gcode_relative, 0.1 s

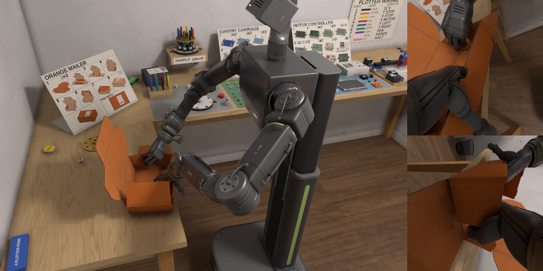R 506 -99 882, 72 -11 -68, 14 99 -1, 0, tips 11 30 104, 18 40 105, 4 42 103, -10 41 102, -23 41 92. L 428 55 865, -6 9 -99, -63 77 11, 81, tips 14 22 97, 18 -100 98, 9 -94 100, -10 -101 96, -23 -97 78. Base. Camera 522 986 1769, -18 -80 -57, -98 22 1

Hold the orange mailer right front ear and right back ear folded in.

T1 G91 G1 X1.9 Y5.6 Z-0.6
T2 M100 (middle) -0.6 -1.7 -0.1
